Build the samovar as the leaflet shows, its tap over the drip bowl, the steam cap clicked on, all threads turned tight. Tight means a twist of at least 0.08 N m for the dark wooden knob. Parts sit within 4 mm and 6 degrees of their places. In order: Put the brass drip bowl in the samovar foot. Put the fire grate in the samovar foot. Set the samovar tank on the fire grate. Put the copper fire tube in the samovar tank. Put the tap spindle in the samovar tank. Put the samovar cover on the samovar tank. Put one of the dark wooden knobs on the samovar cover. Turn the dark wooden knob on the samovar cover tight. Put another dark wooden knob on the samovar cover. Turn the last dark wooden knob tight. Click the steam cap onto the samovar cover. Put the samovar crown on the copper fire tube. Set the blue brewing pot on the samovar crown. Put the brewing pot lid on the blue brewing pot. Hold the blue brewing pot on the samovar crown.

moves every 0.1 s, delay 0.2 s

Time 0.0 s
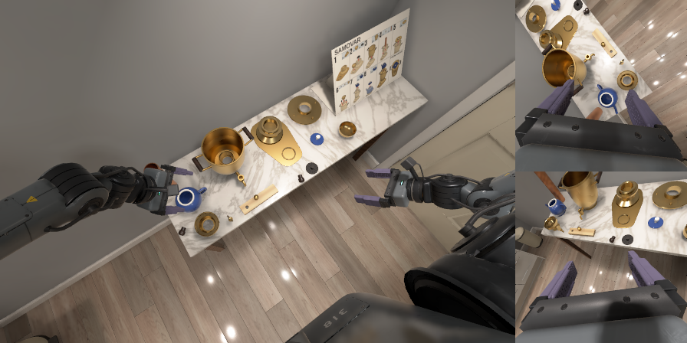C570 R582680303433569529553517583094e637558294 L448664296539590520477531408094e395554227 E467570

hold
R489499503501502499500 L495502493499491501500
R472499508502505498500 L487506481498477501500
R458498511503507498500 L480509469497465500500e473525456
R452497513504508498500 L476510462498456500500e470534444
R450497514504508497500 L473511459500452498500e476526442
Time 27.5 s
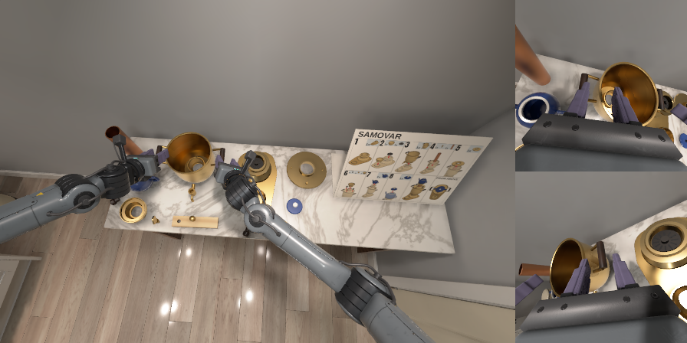C569 R472686333469561572587550495042e556643234 L417679337517569570598484492042e360588243 E505569

L495510500
L498506500
L500503500
L501501500500500499500
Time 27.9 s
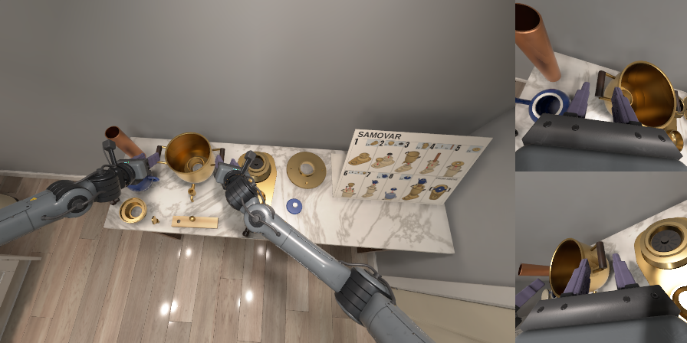C569 R472686333469561572587550495042e556643234 L410685337515570570598483495042e359589242 E505569

hold
hold
R498506507 L502506507
R496512513 L504512513
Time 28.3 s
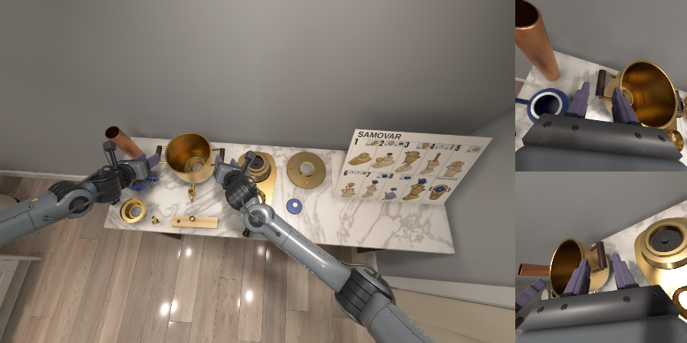C569 R472686333469561572587550495042e556643234 L410685337516570570598483495042e360589242 E505569

R496513516 L505514516
R495512515 L504513514
R495511512 L503512511e509508512
R495508510500500501500 L502510510
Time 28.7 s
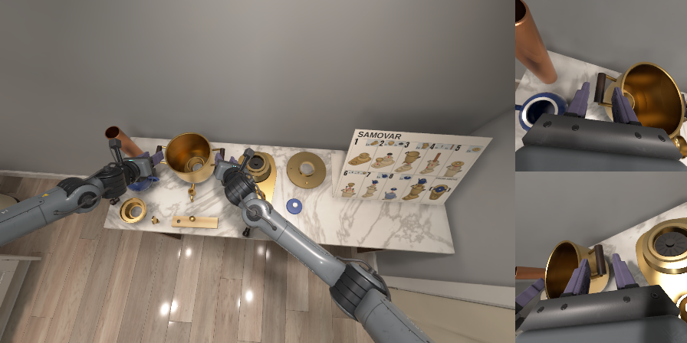C569 R471690338469561573587550495042e553642237 L411689341516570570598483495042e362593245 E505569

R497505506 L501505506
L501502501
L499501499500499501500
R501500500500500500460 L500500500500499501460
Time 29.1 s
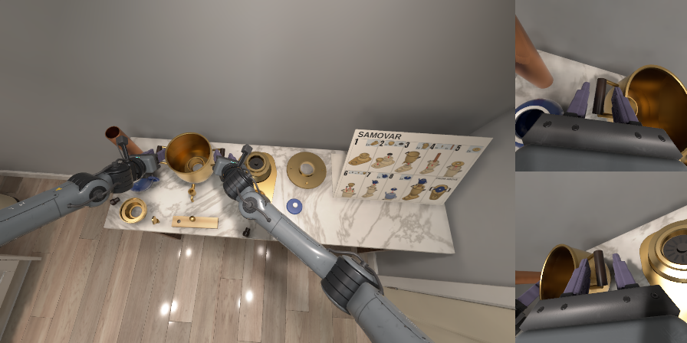C569 R469694342468561572586550495042e548640240 L412694345516570570598483495042e366596249 E505569

R501500500500500500460 L500500500500500500460
R500500500500500500460 L500500500500500500460
L499500500500500500500
R500500500500500500466
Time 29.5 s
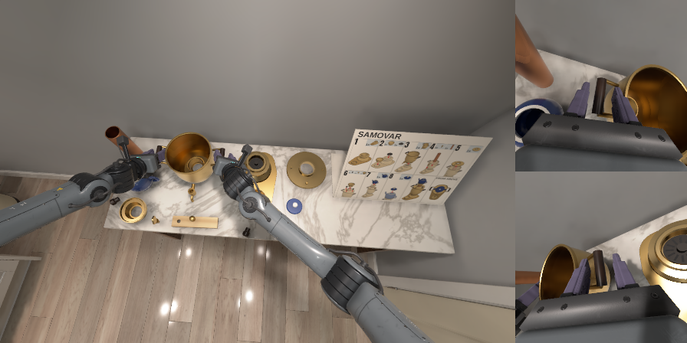C569 R469694342468561572586550495042e548640240 L412694345515570570598483495042e366597249 E505569

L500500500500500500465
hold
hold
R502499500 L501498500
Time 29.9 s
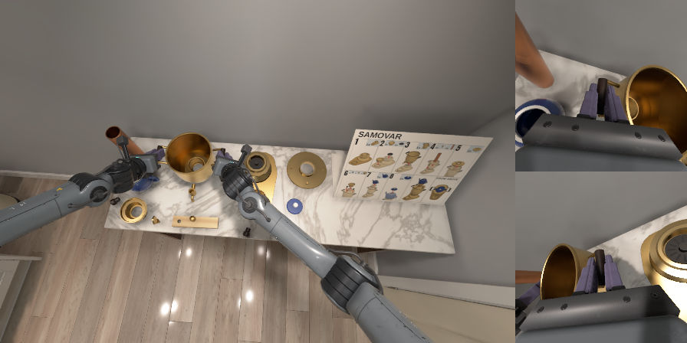C569 R468694342468561572586551496018e548640240 L412694345515570570598483495018e366597249 E505569

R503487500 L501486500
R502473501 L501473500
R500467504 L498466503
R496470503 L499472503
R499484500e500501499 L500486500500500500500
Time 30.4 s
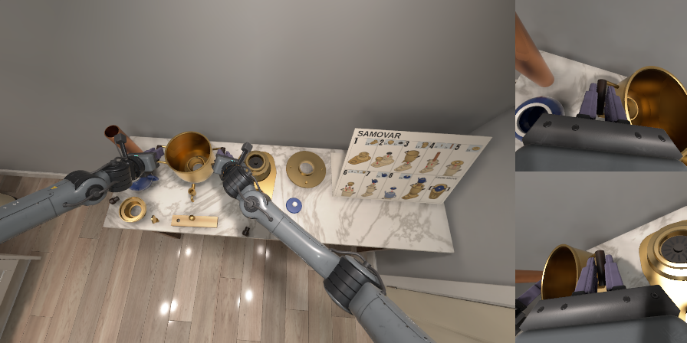C569 R470689342469562572586550495021e550640240 L412689345515570570599483496020e364593248 E505569

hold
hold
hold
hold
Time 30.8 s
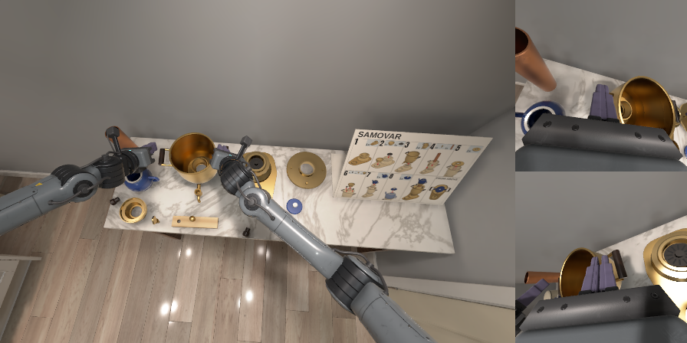C569 R469681342468561572586550495000e551640240 L412681345515570570598483495000e362590246 E505569

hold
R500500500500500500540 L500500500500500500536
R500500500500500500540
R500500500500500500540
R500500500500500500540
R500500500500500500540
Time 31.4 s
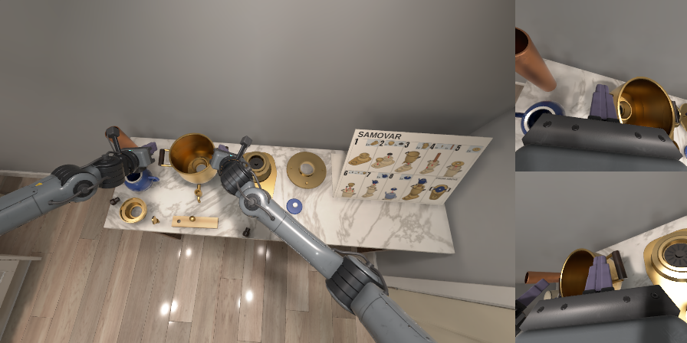C569 R469681342468561572586550495000e551640240 L412681345515570570598483495000e362590246 E505569

R500500500500500500532
hold
hold
R502503499500499500500 L501502498500499499500
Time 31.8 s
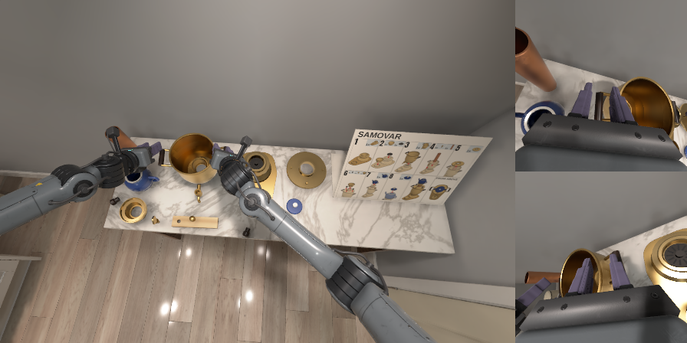C569 R469681342468561572586550495032e551640240 L412681345515570570598483495033e362590246 E505569

R508512497500496500500 L502508491500497494500
R512519495500493500500 L504514486500496490500
R509521498500494500500 L504516485500495489500
R503519504500496500500 L503515489500495490500
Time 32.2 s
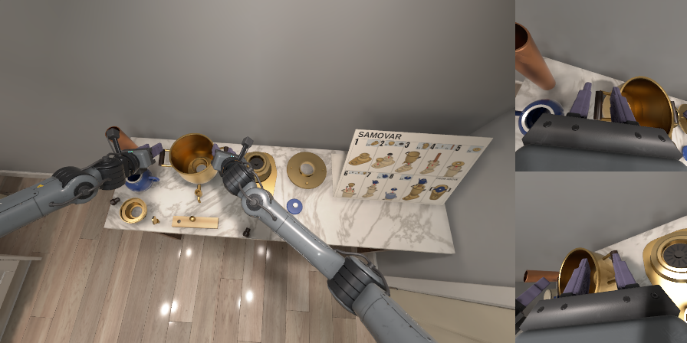C569 R469682342467561572586551497042e553641239 L413682345516569570598481496036e362591246 E505569

R497515509 L502514497500497494500
R495512509 L503514504
R497507505 L503513508
L502511507
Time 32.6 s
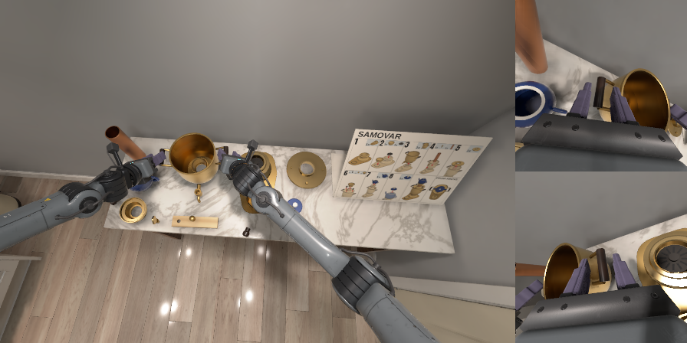C569 R472692343462561569586550503042e554640240 L414689339521567571594466503036e362594244 E505569

hold
hold
R499500500500500500460 L499500500500500500464
R500500500500500500460
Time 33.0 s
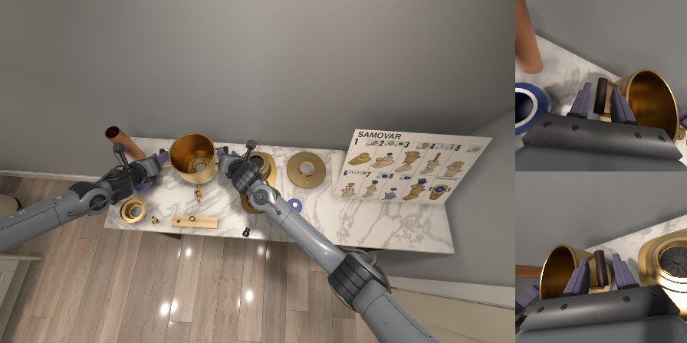C569 R471694344462561569586550503042e552640241 L415694342521567571594466503036e365597246 E505569

R500499500500500500460
hold
R500500500500500500467
hold
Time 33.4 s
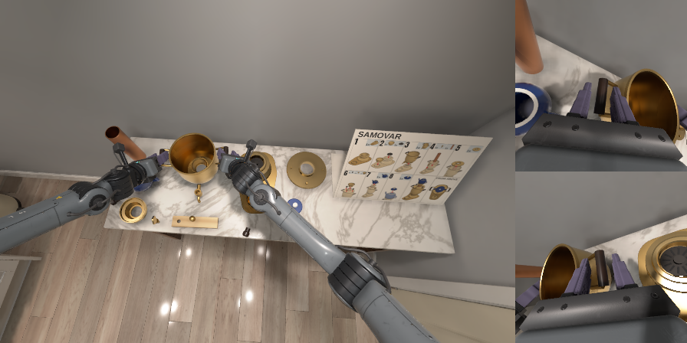C569 R471694344462561569586550503033e552640241 L415694342522567571594466503036e365597246 E505569

hold
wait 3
R500498500 L499498500
R500495500 L499495500
R500491500 L499491500
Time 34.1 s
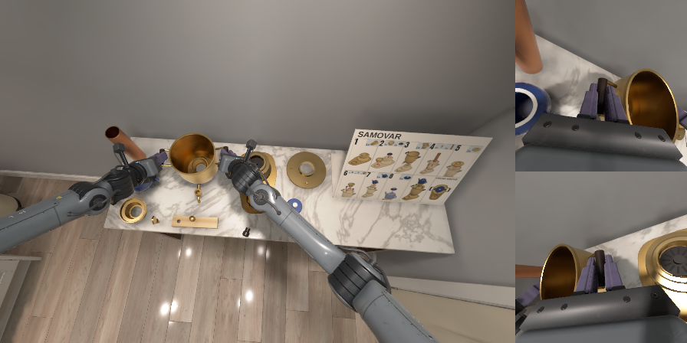C569 R471694344462561569586550503018e552640241 L415694342522567571594466503018e365597246 E505569

R500487502 L499486502
R500484503 L499484504501500500500
R500485503 L499483503
R500490502501500500500 L499488501
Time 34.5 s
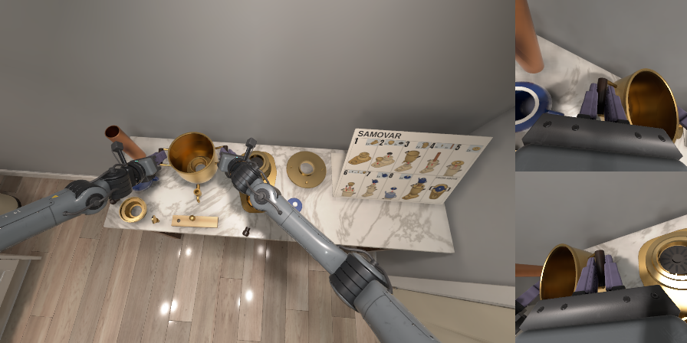C569 R471691344462562569586550503018e553640241 L415691341521567571594466504018e364596246 E505569

hold
R500498501
hold
R501496501 L500495501
R505485501 L504483502
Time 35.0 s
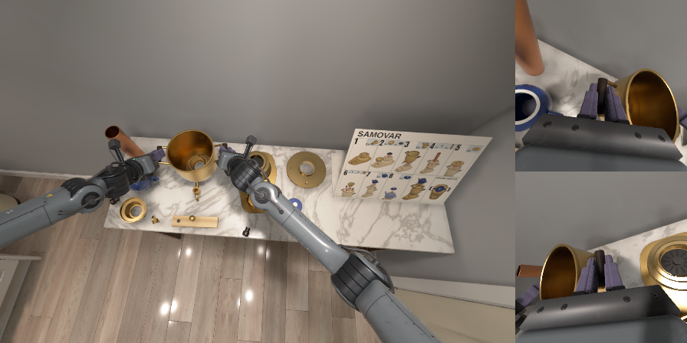C569 R471688344462561569586550503018e554640242 L415688342521567571594466504018e363594245 E505569

R510472502e511502496 L510470502
R516465503e514503495 L515463503
R521463502 L520464503
R529470501501501500500 L528471503
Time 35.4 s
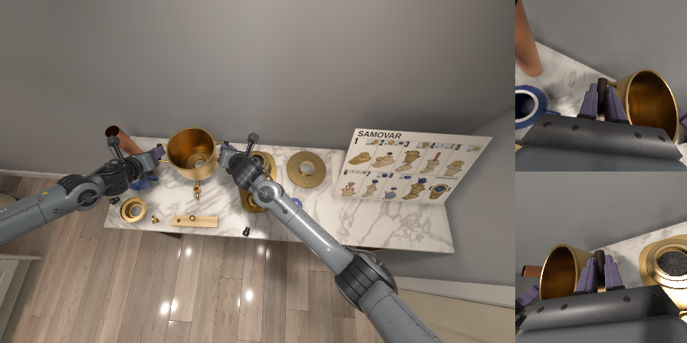C569 R473684344462562569586550503018e556640241 L417684342521567571594466504018e361591245 E505569

R536479502 L535479504501501499500
R541489502501501500500 L540488504
R543494502501501500500e523503487 L542494504501501499500e514511519
R542498501 L542497504
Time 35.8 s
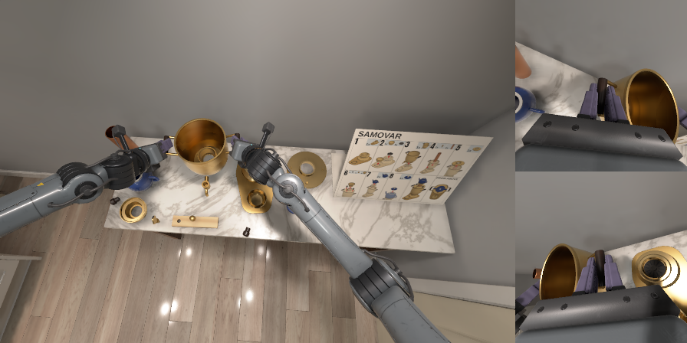C569 R486670344462562569587550503018e565641238 L429670342522567571594466503018e362590247 E505569

R542498501501502500500 L541497504500501499500
R542498501 L541498504500501499500
R542498502501501499500 L542498504500501499500
R542498502501501499500e520498489 L542498503
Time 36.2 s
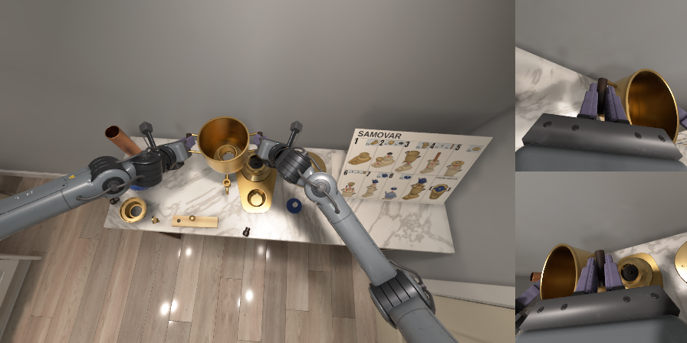C569 R504669344463561570586551501018e576642232 L448669343523567571594466501018e369596255 E505569

R540499502501501499500 L540499503
R530505501 L529504503500501499500
R518510501 L518509502
R507509500 L507508501500500500500
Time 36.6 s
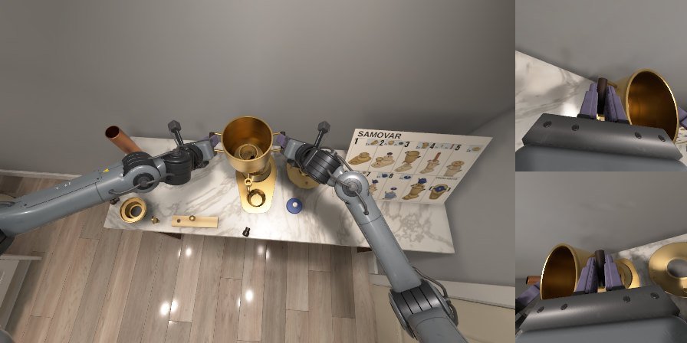C569 R522669344464561570586550501018e585641228 L466669344524566571594466500018e379602263 E505569

R502505501 L502504500
R501502501 L500501501
L500500501
hold
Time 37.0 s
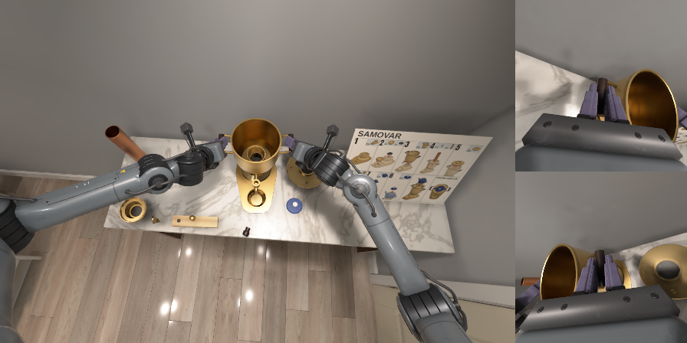C569 R527673344464561571586550500018e587641226 L471673344524566571594466500018e383605265 E505569

hold
R500498501
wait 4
L500497502
hold
hold
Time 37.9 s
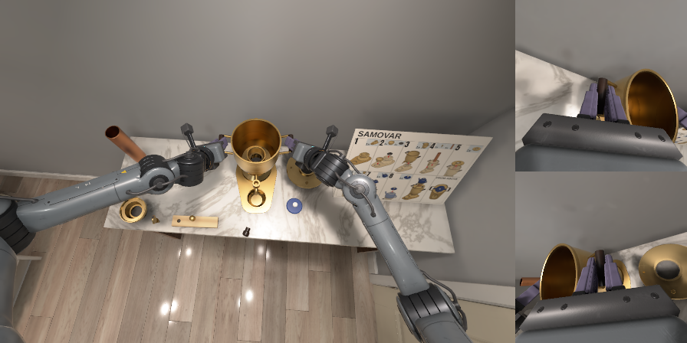C569 R527674344464561571587550500018e587641226 L471674344524566571594466500018e383606265 E505569

hold
hold
R500500500 L500500501
R500502500 L500503500500499499500
R500504500 L500504499
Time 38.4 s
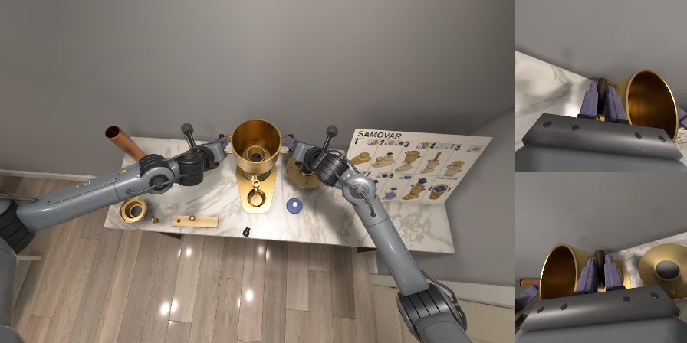C569 R527674344465561571587550500018e587641226 L471674345525566571594466499018e383606265 E505569

R501503500 L500503500
R501503501 L500503501
R500503501 L499503501
R500504501 L499504501
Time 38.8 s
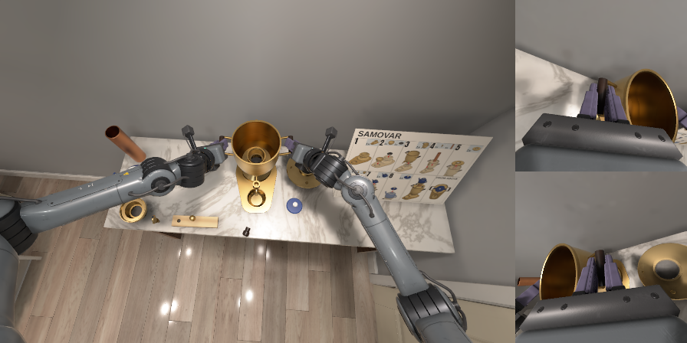C569 R527676344465561571587550500018e587641226 L471676344525566571594466500018e383607265 E505569

R501504501 L500504501
R501503501 L500504501
R500501500
L500501500500499500500
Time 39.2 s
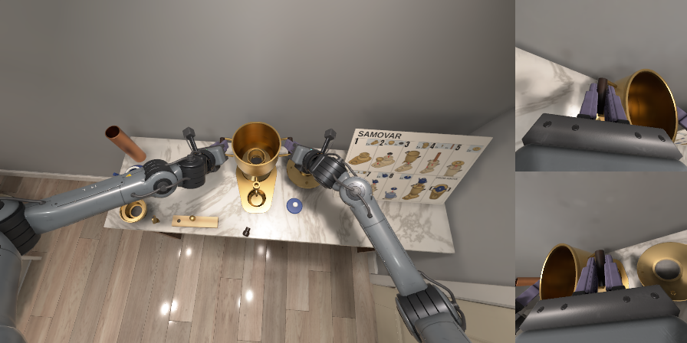C569 R527678344464561571587550500018e587641226 L471678344525566571594466500018e384608265 E505569

R501502500
hold
R501498500500500500500 L500498500500500500500
hold
L500498500
hold
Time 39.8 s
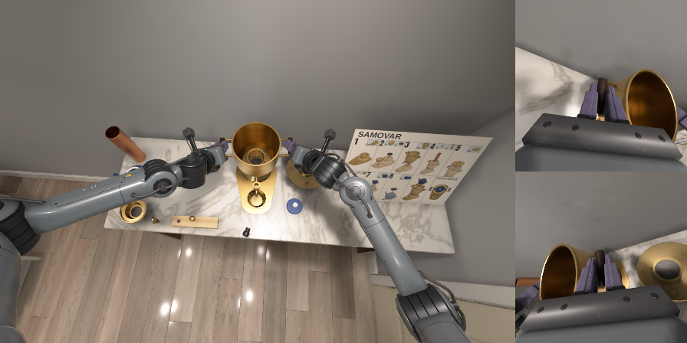C569 R527678344465561571587550500018e587641226 L471679344525567570594465500018e384608265 E505569

hold
R500498500
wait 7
R500500501500500500516 L500500501500500500516
hold
hold
hold
hold
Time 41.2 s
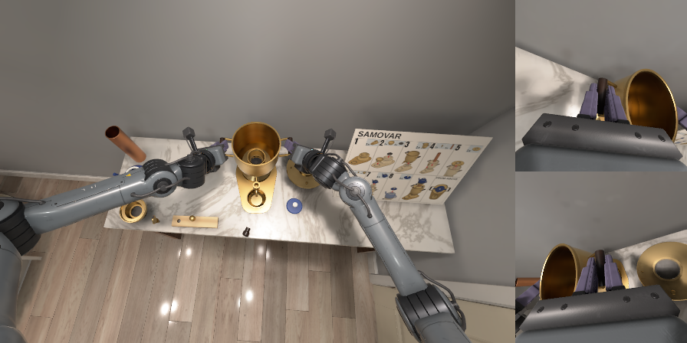C569 R527679344465562570587550500018e587641226 L471678344525566570594465500023e384608265 E505569

R500500500
R501499498 L499499498
R505492490 L496491490500499500500
R510485481500499499540 L491482483500499500540
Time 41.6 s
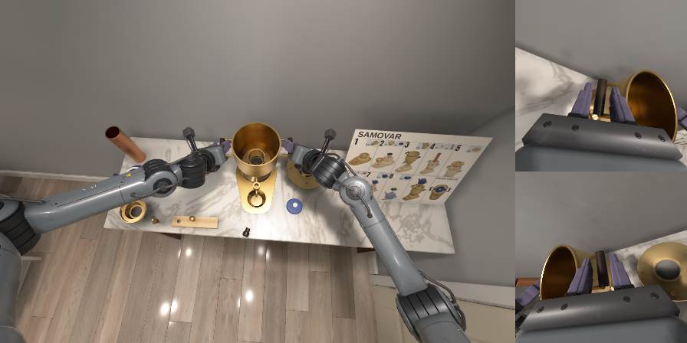C569 R527678344465561571587550500034e587641226 L471679345525566570594465500034e384608265 E505569

R515485478501499498540 L480477484501499502540
R519488482502498496540 L467475493501498504540
R523496487502497494500 L457479504501497505540
R527506491503496491500 L451485513502497505537
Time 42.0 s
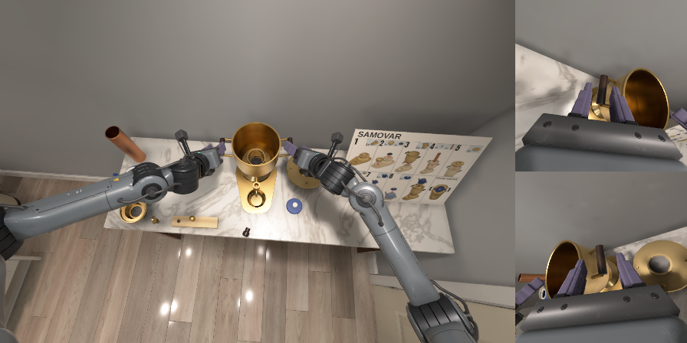C569 R531673338465561571587549501062e593640220 L466672339523566571594466501034e378604261 E505569

R528517494504495489500e516493488 L449490515502497506500
R525528496505494487500e511495490 L447495513502497506500
R519540500506493484500e505498496 L447498511502497506500
R514548503507492483500e499501502 L447501510502496506500
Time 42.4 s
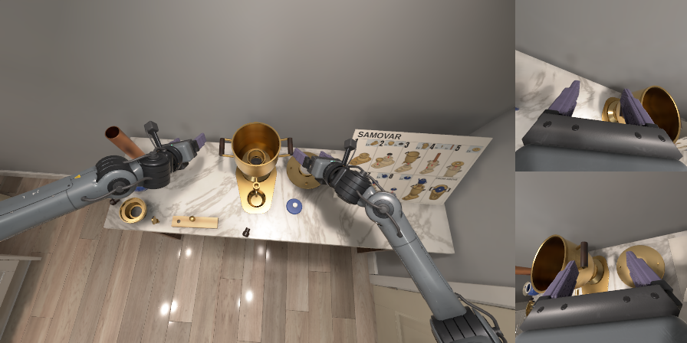C569 R542675333469563572593537508088e601637215 L446665343514566574596474504080e368595255 E505569

R511550506507492483500e493503506 L448502510502496506500
R509547507506494485500 L451504508501497506500
R505538505504496489500 L458505507501498505500
R502527502502497493500 L464505505502498504500
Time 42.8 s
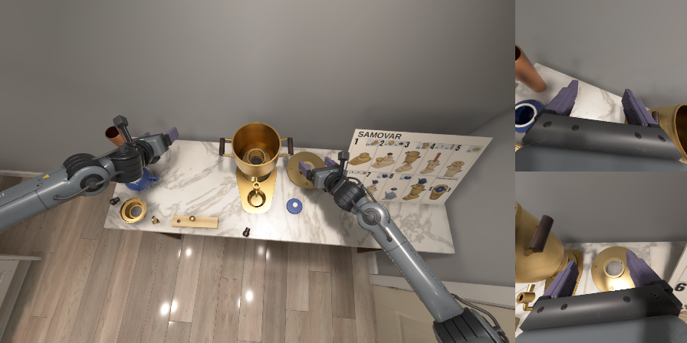C569 R549695334476562574597512522088e601637215 L423665348505565576598483509080e363589249 E505569

R502516501 L462505505502497504500
R501509500 L457506507501497505500
R499504500 L451507508502497506500
R499502500 L451507509502497506500
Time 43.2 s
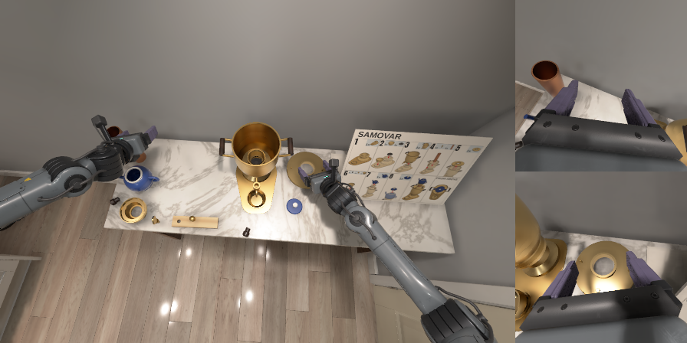C569 R551707336479562575596499527088e597638218 L407667350499563578599488511080e360587245 E505569

L456509508502497505500
L464508508502497504500
L476511507501498503500
L487514506500499502500
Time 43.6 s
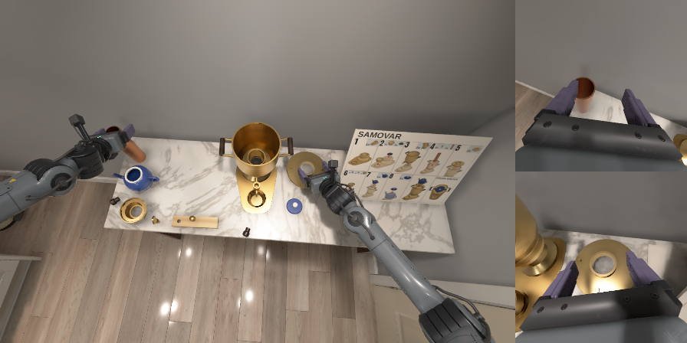C569 R551709335479562575596500527088e597638219 L384670355489560579599497516080e359586243 E505569

L495512504
L498507501
L499504500
L500502500e501499503
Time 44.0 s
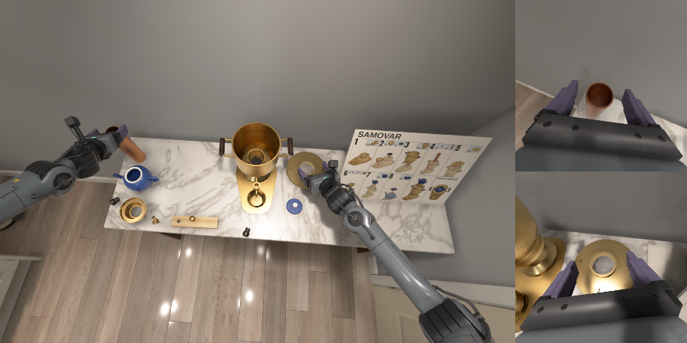C569 R551709336479562575596500527088e597638219 L377676357486559579598500518080e361589245 E505569

Le500497502
hold
hold
hold
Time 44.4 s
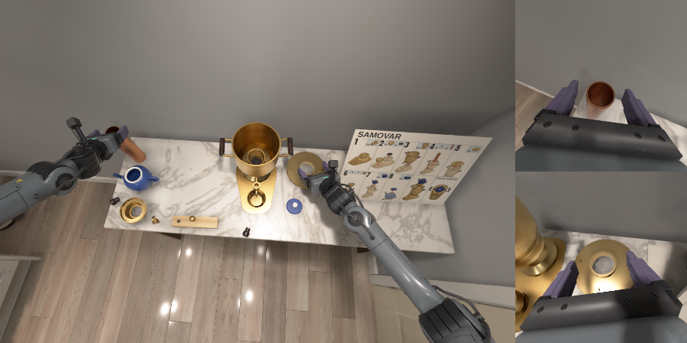C569 R551709335479562575596500527088e597638219 L377677357486559579598500518080e361589246 E505569

hold
hold
hold
L500501499
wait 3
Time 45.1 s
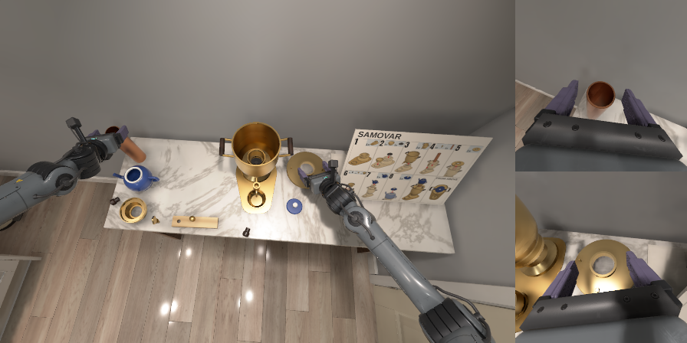C569 R551709336479562575596500527088e597638219 L377677357486559579598500518080e361589245 E505569

L500508506
L499516511501501500500
L499519512
L499518511
R500500500 L499517509
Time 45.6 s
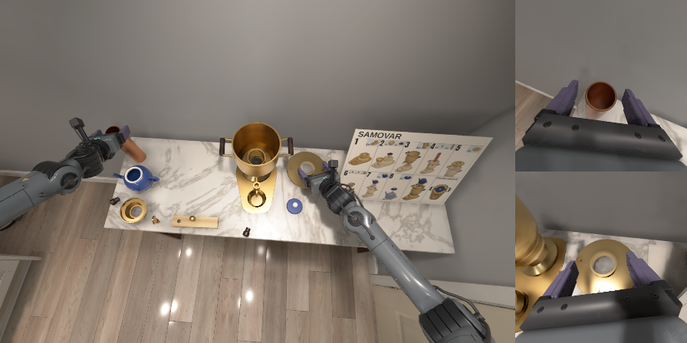C569 R551709336479562575596500527088e597638219 L377680360486559580598500517080e363592248 E505569

L499515507
L499509504
hold
hold
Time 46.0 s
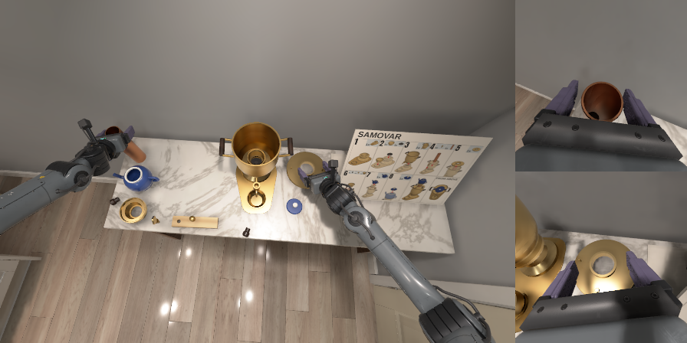C569 R551709336479562575596500527088e597638219 L376687363486559580599500517080e368598252 E505569

L500499500500500500460
L500500500500500500460
L500500500500500500460
L500500500
L500500500500500500460
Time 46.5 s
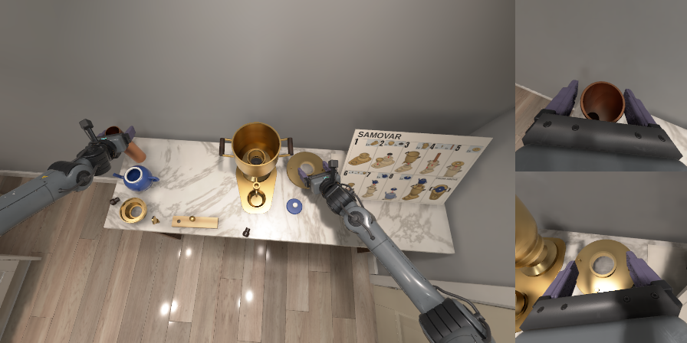C569 R551709336479562575596500527088e597638219 L376688364486559580599500517080e368598252 E505569

L500500500500500500460
L500500500500500500490
L500500500500500500490
L500498500500500500490
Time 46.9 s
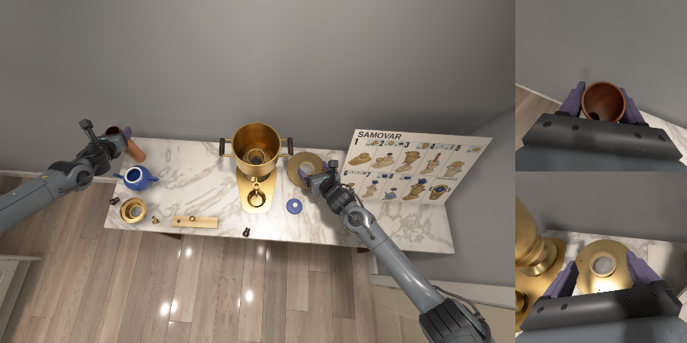C569 R551709336479562575596500527088e597638219 L376688364486559580599500517056e368598252 E505569

L500488500
L500478501
L499475502
L499479501
L500488500
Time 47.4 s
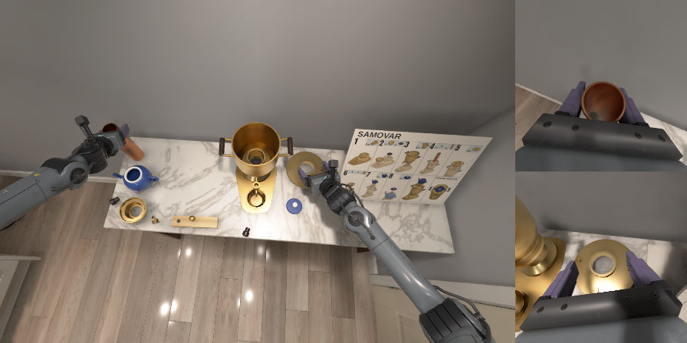C569 R551709336479562575596500527088e597638219 L376682364486559580599500517056e366595251 E505569

L500496500
hold
hold
hold
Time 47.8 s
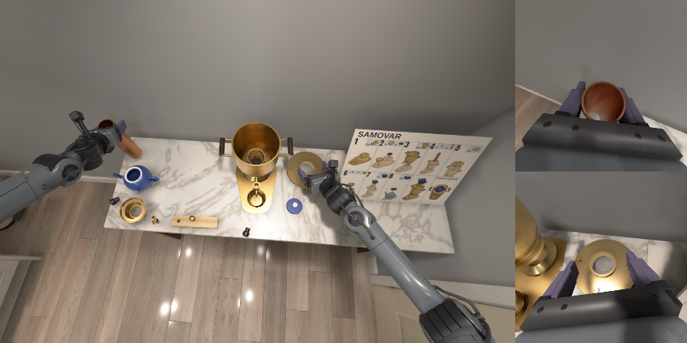C569 R551709336479562575596500527088e597638219 L376678364486559580599500517056e364592250 E505569

hold
L515492499499502500500
L530485497499504500500
L541479497500505500500
L546478496501507500500
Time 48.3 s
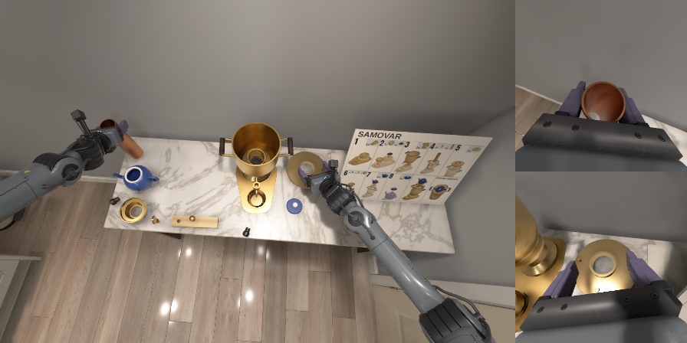C569 R551709335479562575596500527088e597638219 L380676364488559580599500515056e364592250 E505569

L548476497501507500500
L547475496500507500500
L548473496500507500500e501493506
L546473497500507500500e502493508
